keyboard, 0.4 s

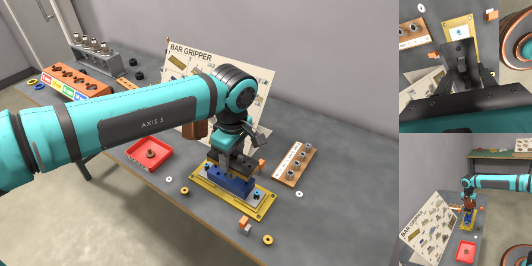R 41 533 461, 0 100 0, -63 0 -78, 56. Camera 666, -6 68 73, 100 9 0

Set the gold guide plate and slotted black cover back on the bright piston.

> x10
